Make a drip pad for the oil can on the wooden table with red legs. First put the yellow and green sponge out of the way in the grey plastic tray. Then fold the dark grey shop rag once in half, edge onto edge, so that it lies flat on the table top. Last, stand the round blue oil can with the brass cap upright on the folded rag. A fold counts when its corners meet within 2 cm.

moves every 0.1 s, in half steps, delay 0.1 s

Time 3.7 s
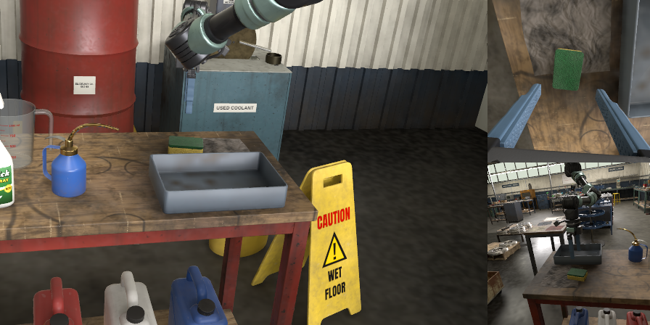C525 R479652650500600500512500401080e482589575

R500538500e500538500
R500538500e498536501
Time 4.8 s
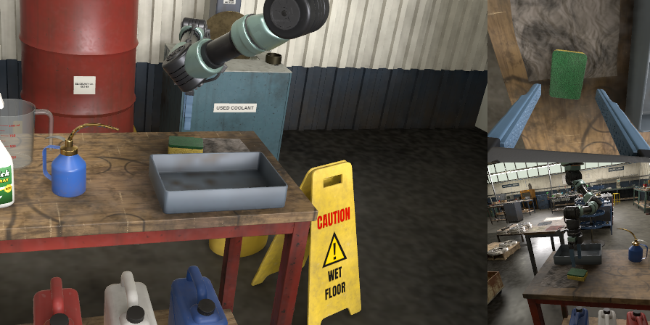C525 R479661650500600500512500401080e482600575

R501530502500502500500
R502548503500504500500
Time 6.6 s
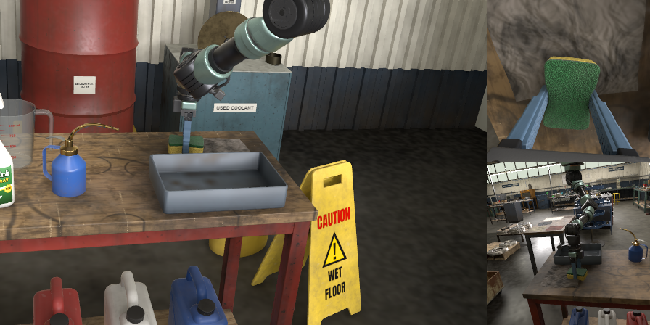C525 R480678651500600500509500400055e486603577

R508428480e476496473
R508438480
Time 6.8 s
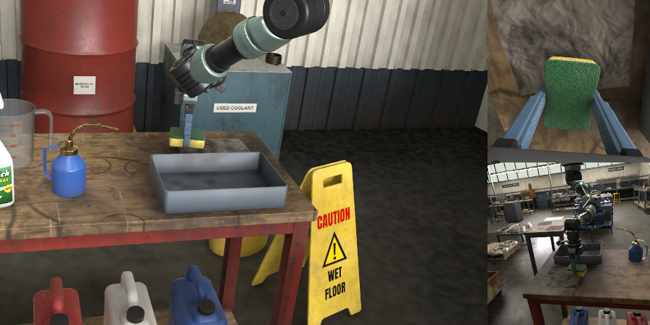C525 R481669649500600500509500400062e483603574

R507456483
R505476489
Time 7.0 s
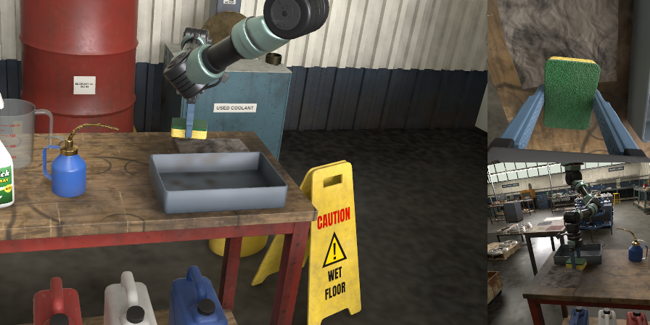C525 R481664648500600500509500400063e482603572

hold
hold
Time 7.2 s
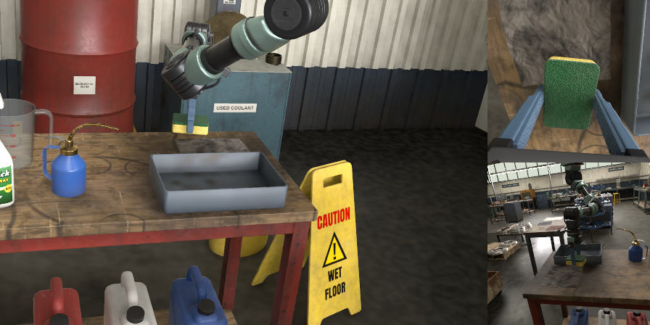C525 R482662647500600500509500400064e482603571

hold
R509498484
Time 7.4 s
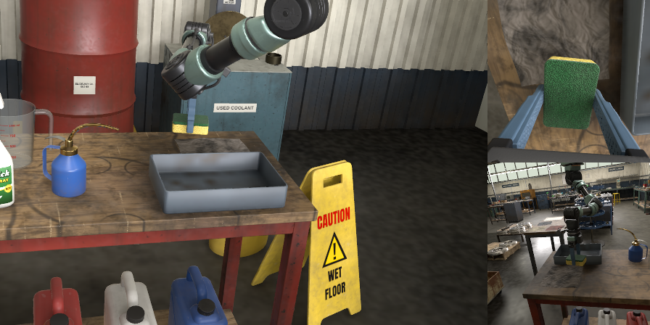C525 R482662647500600500509500400061e482603572

R519498460
R530498435
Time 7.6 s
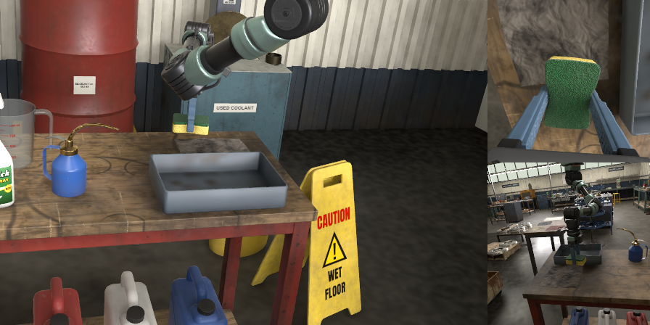C525 R484662643500600500509500400053e482605567

R538496418e508542424
R542494407e510538417
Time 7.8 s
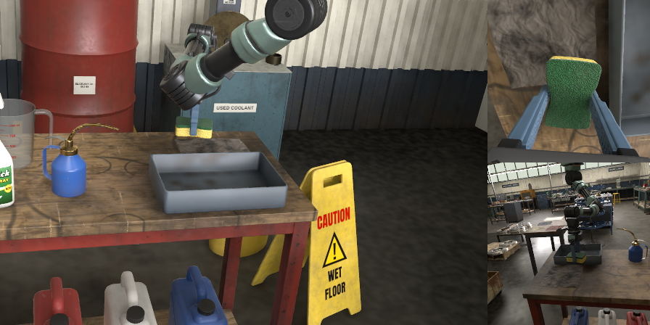C525 R487662636500600500509500400053e483610559

R545494403e502524416
R546496405e485502415
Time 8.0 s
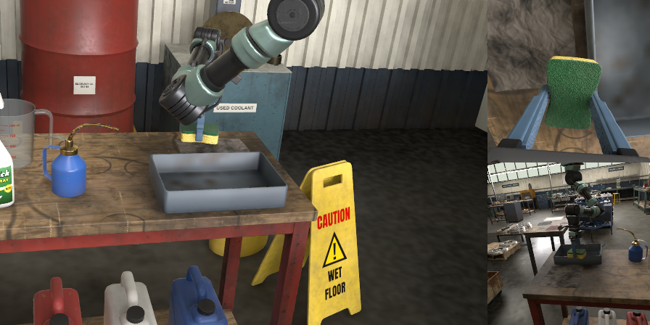C525 R491661626500600501509501400053e483613549

R545504407e473484419
R537524423e470474433
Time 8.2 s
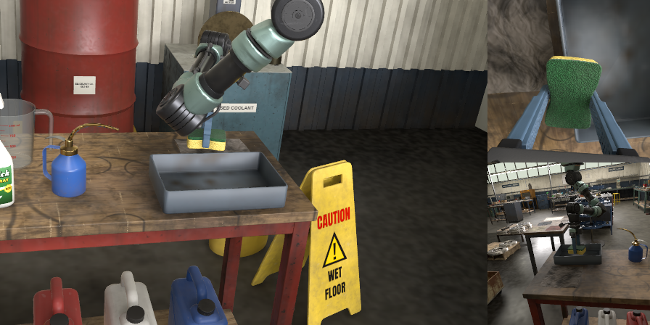C525 R497661613500600501509501400053e481612540

R524546444e483482451
R513562469e501498470
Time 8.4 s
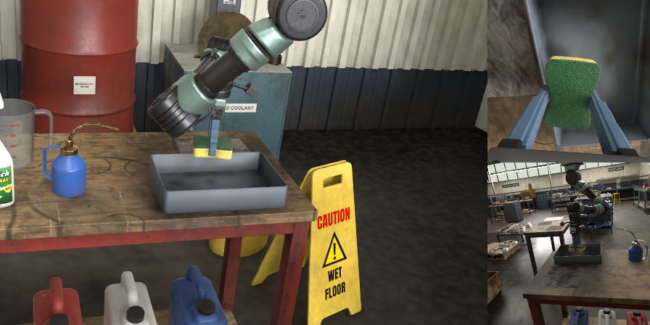C525 R500664608500600501509501400053e478610535

R504566488e510508486
R500560497
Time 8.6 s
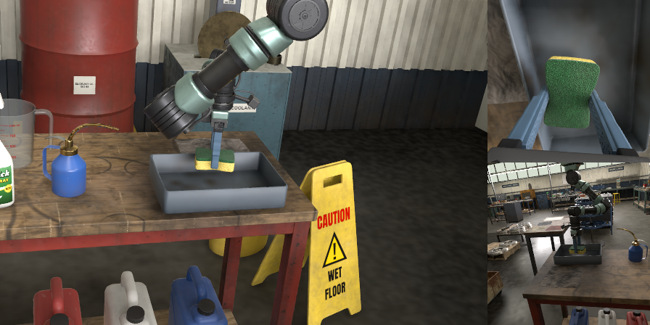C525 R501673605500600500509500400053e479611533

R500548500500500500521
R500526500
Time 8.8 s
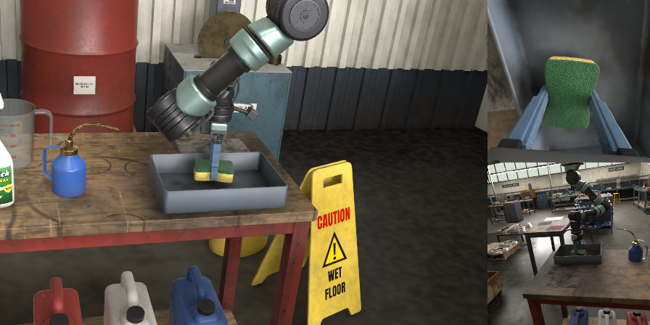C525 R501679605500600500509500400054e481612533

hold
hold
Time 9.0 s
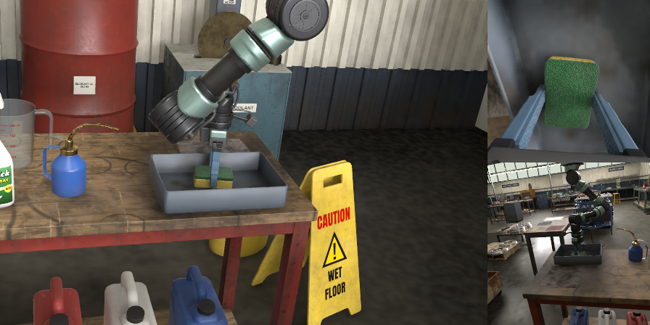C525 R501680605500600500509500400074e481612532

hold
hold
R500478500
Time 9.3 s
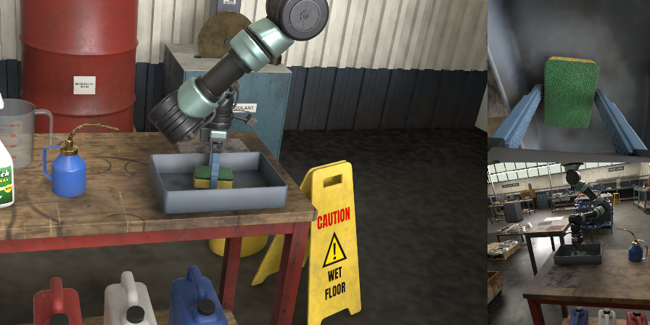C525 R501680605500600500509500400074e481612532

R500452500500502500500
R500428503500512500500
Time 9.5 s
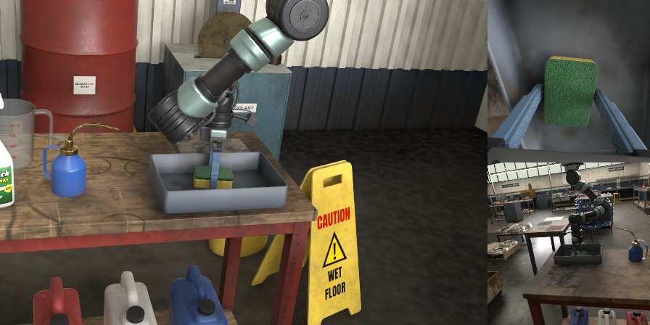C525 R501676605500600500509500400074e480611533

R503414508500522500489
R509428528502536503500e472474544
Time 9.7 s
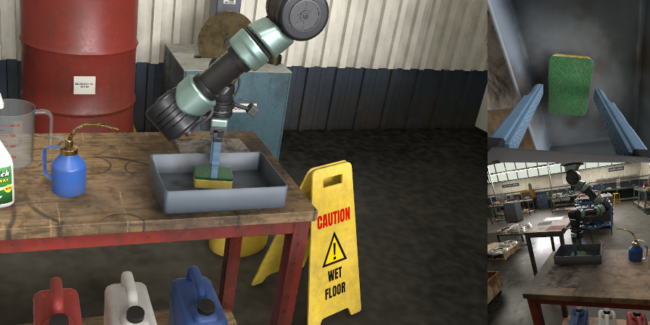C525 R501665606500600500501500400069e478609534

R518454553503548505500e472472568
R524484580505558507500e483474587
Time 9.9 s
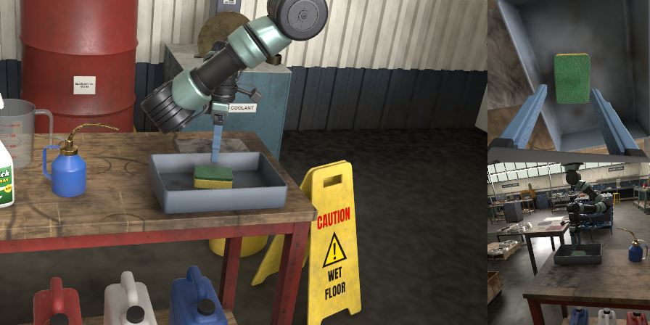C525 R502660609498600501488501401063e474606542

R530506596506564508500e494476597
R533514604507566510500e503474598
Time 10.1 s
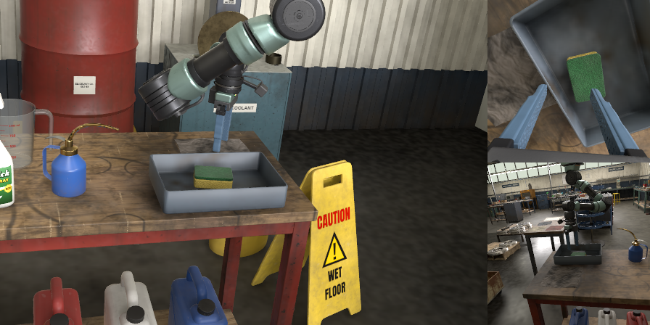C525 R505659619496600503465502406063e474603553

R534514605510566510500e509472594
R533514606510566510500e516470589
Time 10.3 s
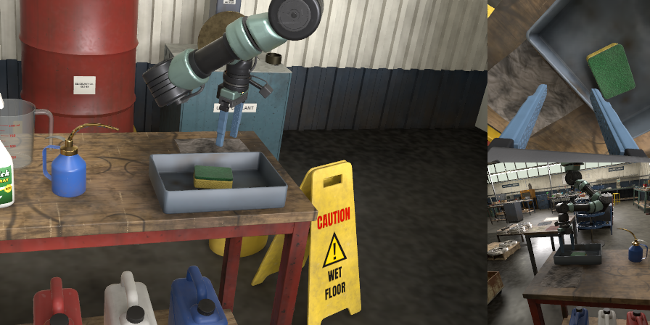C525 R510661633494599508438503422063e475600564

R532514605509564509500e524470583
R531512600509562509500e528472575
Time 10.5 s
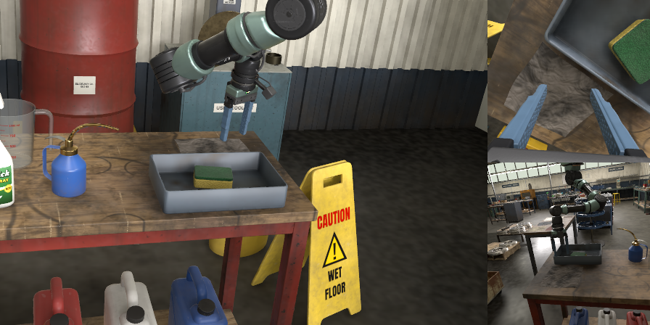C525 R514663645493599513420502439063e478596573

R531512593509558509500e531476566
R523510572506544505500e526482548
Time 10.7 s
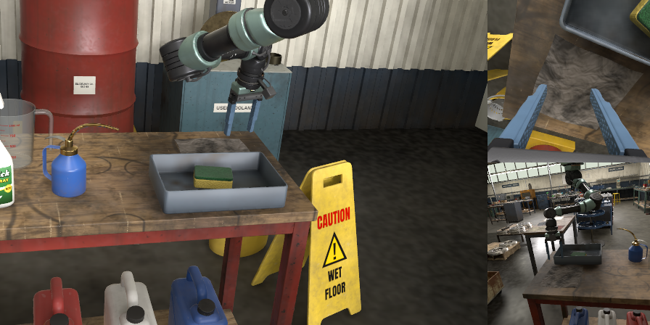C525 R517663653493598516411501454063e482594581

R513508547505530504500
R504504524504516502500
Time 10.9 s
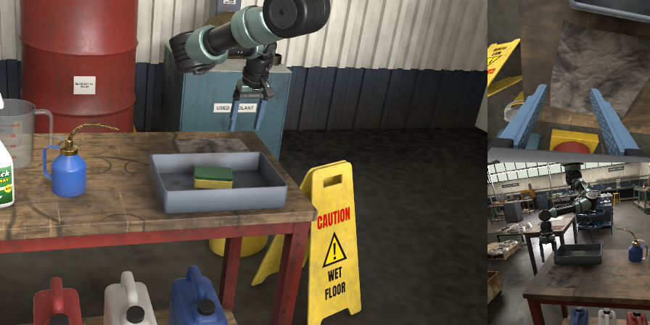C525 R519664660494598518405500468063e484592585

hold
hold
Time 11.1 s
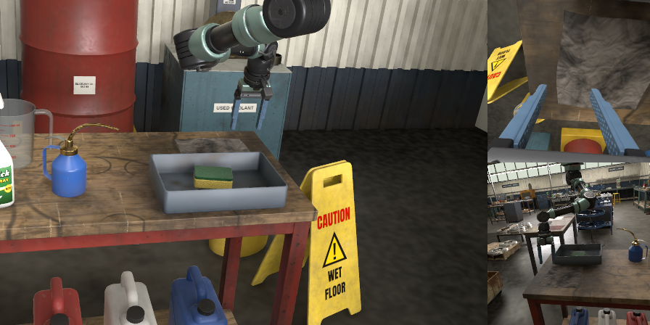C525 R520665661494598520404500472063e484592585

hold
hold
hold
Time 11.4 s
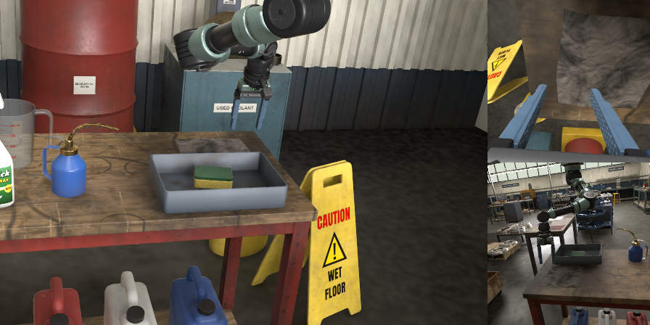C525 R520665661494598520404500472063e484592585

R502520499
R502542499
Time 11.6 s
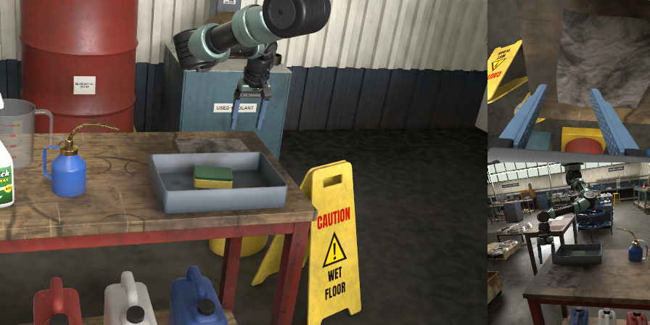C525 R520668661494598520404500472063e485593585

R503556500
R503560500
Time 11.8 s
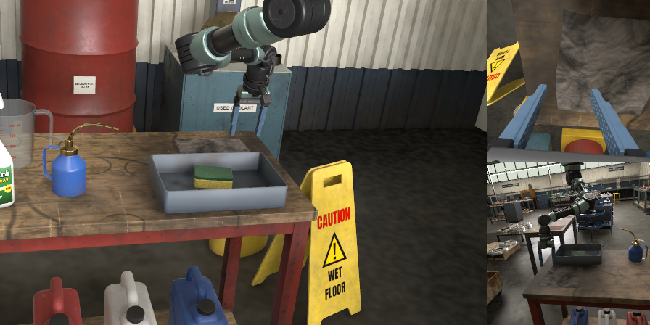C525 R520672661494598520404500472063e487595585

R502554499
R500542500e511510502
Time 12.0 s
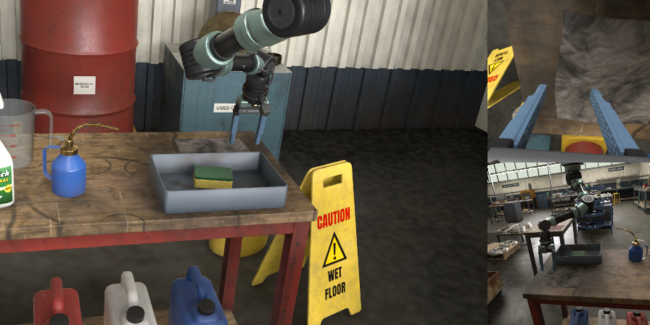C525 R520680661494598520404500472063e489598585

R500530500
R500520500
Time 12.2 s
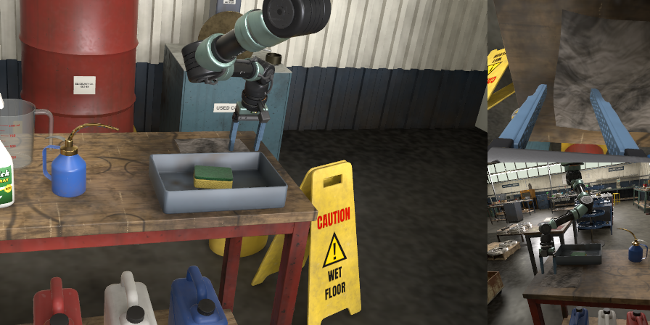C525 R520682661494598520404500472063e490599585

R500510500
hold
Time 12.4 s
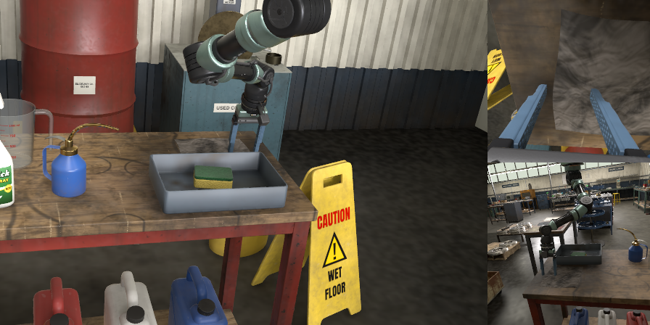C525 R520683661493598520404499472063e490599585

hold
R500504500499500498492
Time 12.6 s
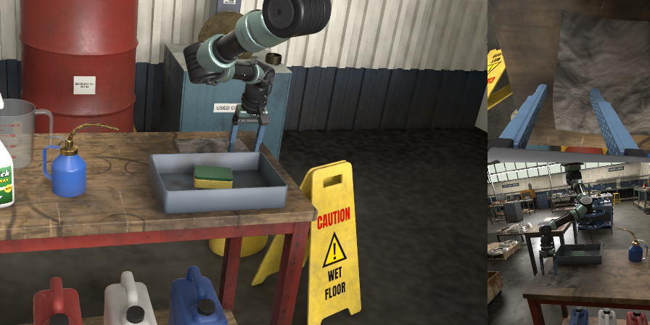C525 R520683661493598520404499472063e490599585

R500504500499500498484
hold
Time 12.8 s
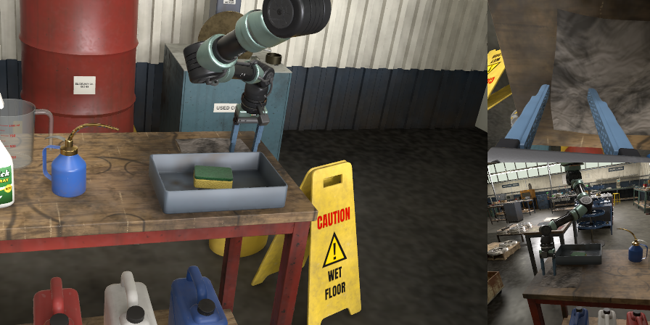C525 R520683661493598520404499472047e490599585

R503504498502500499490
R502504499502500499490
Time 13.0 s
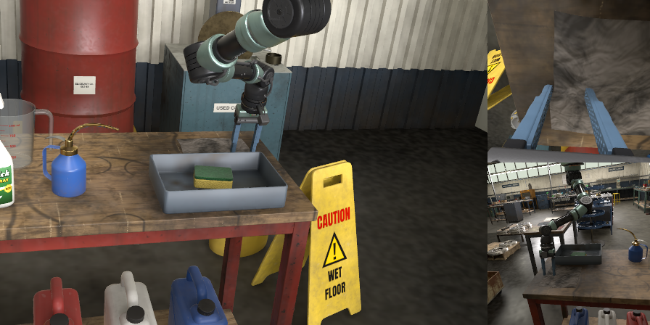C525 R520683661493598520404499472037e490599585

R502504499499500498493
hold
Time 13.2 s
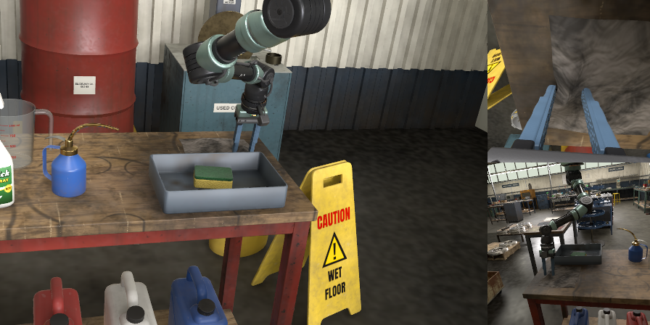C525 R520683661493598520404499472031e490599585

R503506500499500498492
R503504500
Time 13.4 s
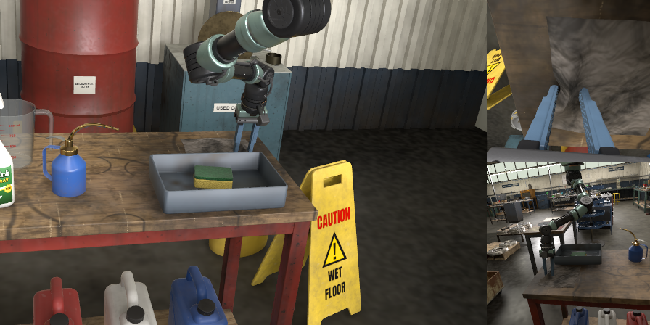C525 R520683662494598520404499472023e490599585

R502504499502500499492
R502504499
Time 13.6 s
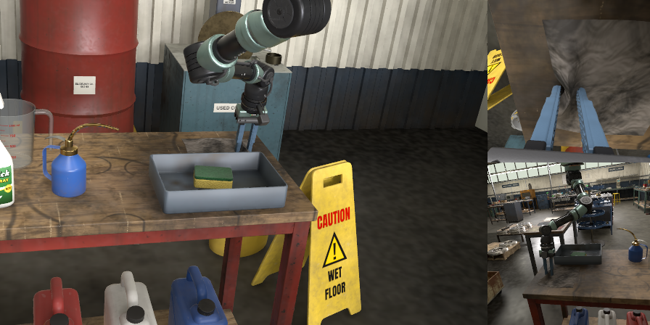C525 R520683662494598521404500472015e490599585

R502506499499500498494
R502504499
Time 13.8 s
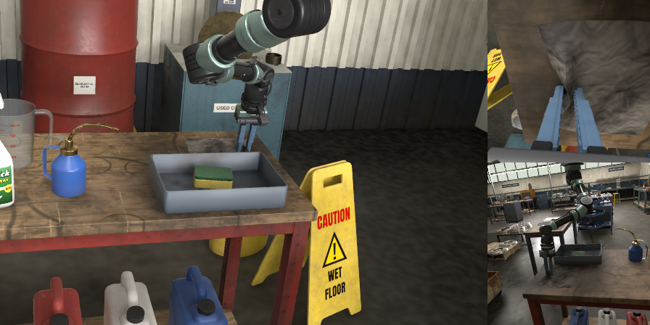C525 R520683662494598520404500472008e490599585

R502504499499500498495
hold
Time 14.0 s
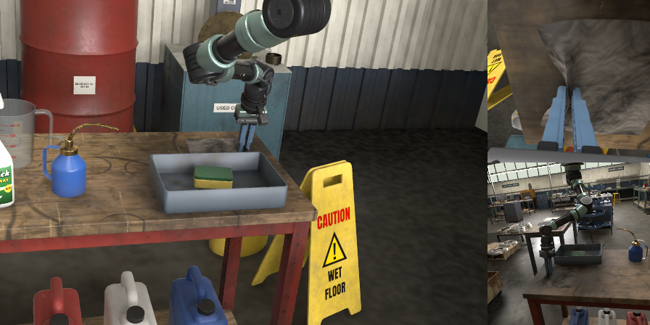C525 R520683662494598520404500472003e490599585

R502506499
hold
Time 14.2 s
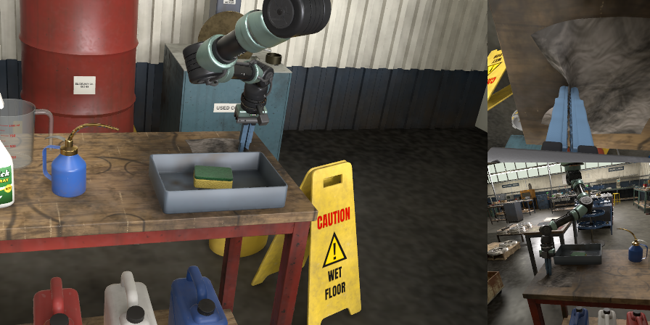C525 R520683662494598520404500472003e490599585

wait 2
R496488498503500493500
R489470495506500484500
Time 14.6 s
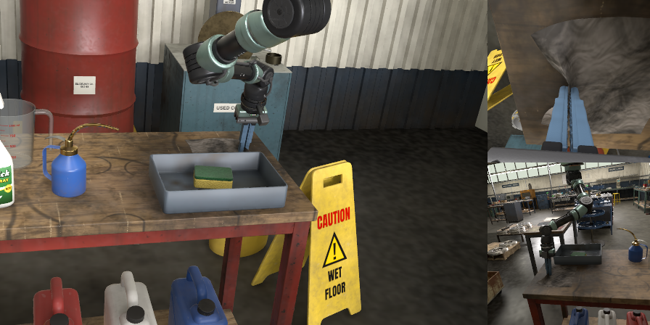C525 R520683661495598520404501472003e489599584

R481452494507500475500
R474444491509500467500
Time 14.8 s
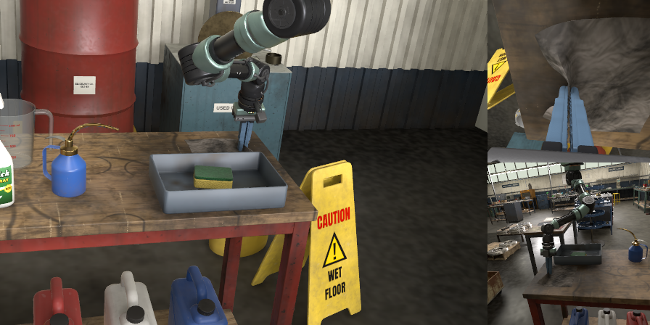C525 R519678661502597523404509472003e484599579

R468450488510500462500e454500434
R460460489512500458500e464506435
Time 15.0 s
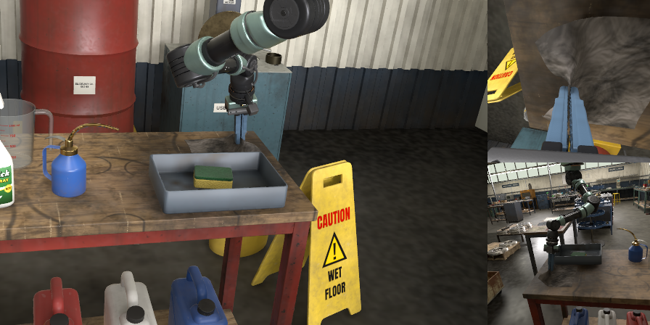C525 R515672660515595526406522473003e479599572

R458476488511500463500e479512442
R456496487508500473500e492514457
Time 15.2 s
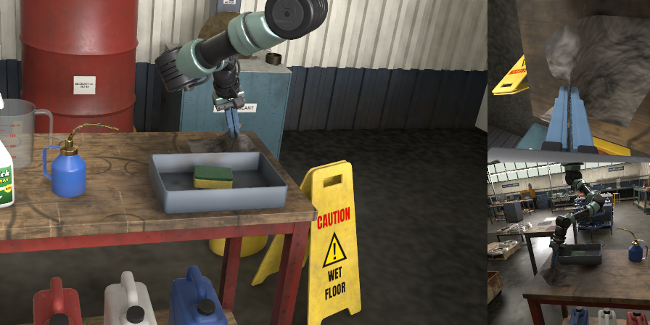C525 R511668658530591530411538474003e476600565

R458522488504500485500e501514473
R458540488e505512487
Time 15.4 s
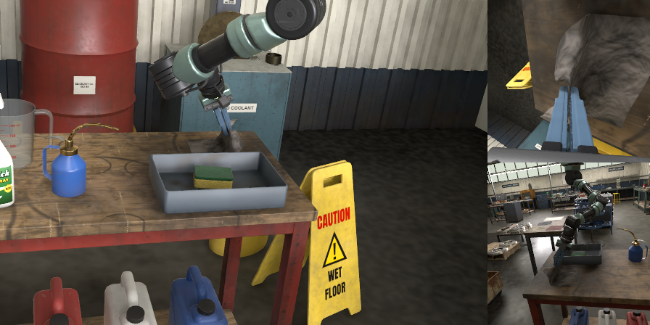C525 R506669657538587532415546475003e476602562

R462540487e506510491
R466532490e504506495
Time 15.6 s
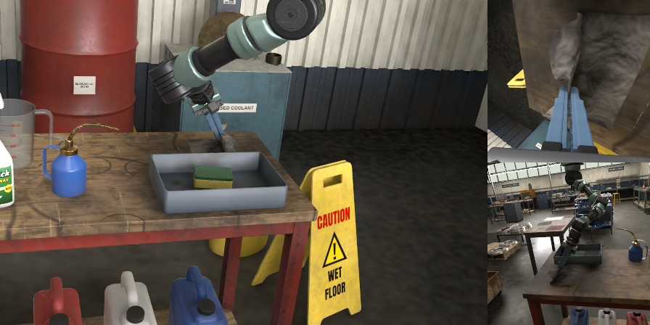C525 R501674656539586533415547475003e477603561

R470524492e500502497
R475518493
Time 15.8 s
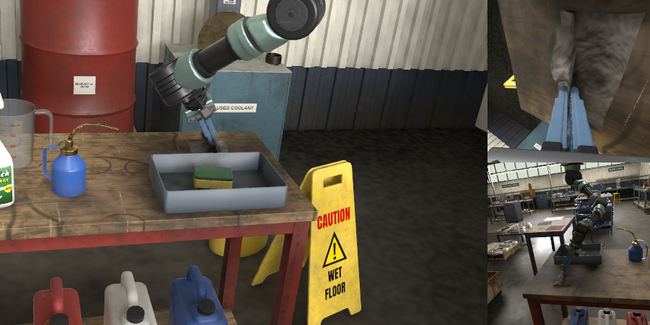C525 R498677655538586533415547475003e477604561

R484510494
R494504499
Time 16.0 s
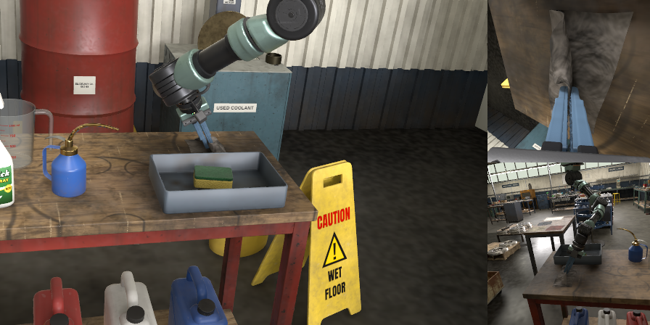C525 R495678654538587532415547475003e477604561

hold
hold
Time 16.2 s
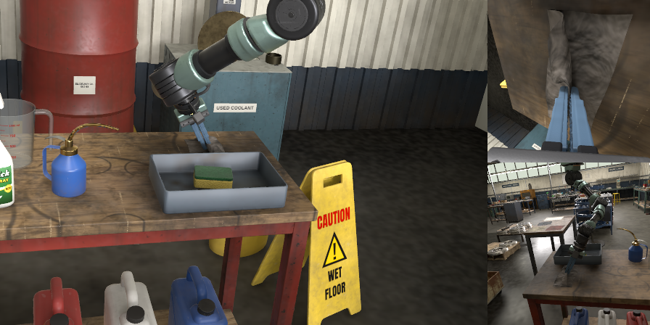C525 R495679654538587532415547475003e477604561

hold
hold
hold
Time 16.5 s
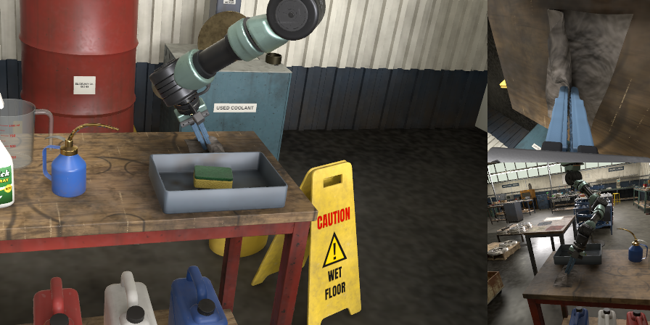C525 R495679654538587532415547475003e477604561

R497496500502500499527
R494492499501500502500
R493482497499500508500
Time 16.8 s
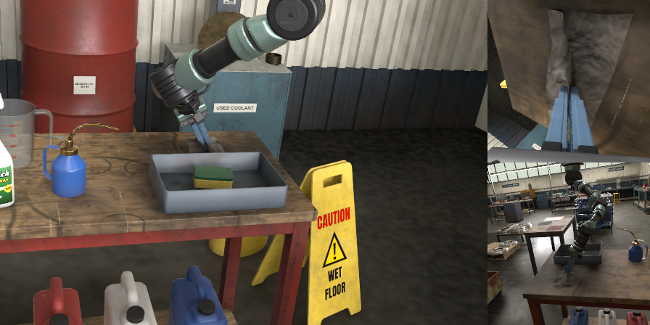C525 R495678654538586533415547476011e476604560

R493468497496500515500
R493458497492500520500
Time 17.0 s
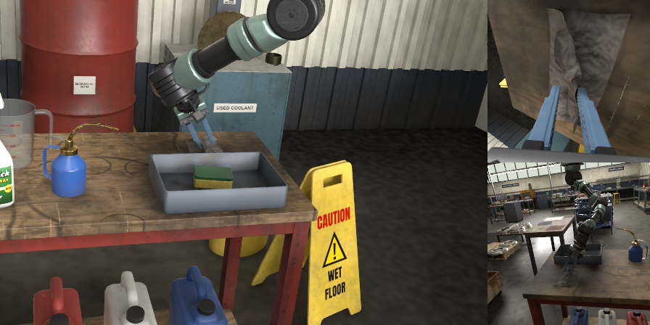C525 R494676654534588532413543475030e475602560

R493454497492500523500
R493456497493500522500
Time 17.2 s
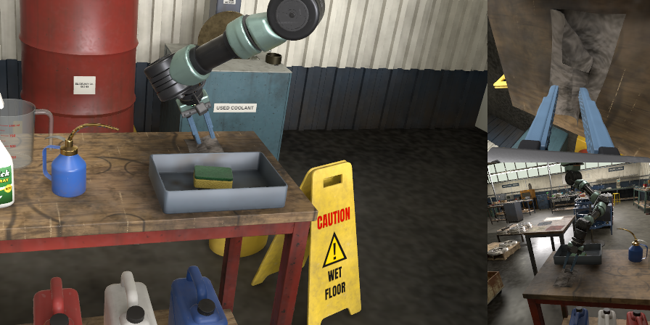C525 R493669653525592529409532474030e472598561

R493464497495500518500e482468510
R496478498497500509500
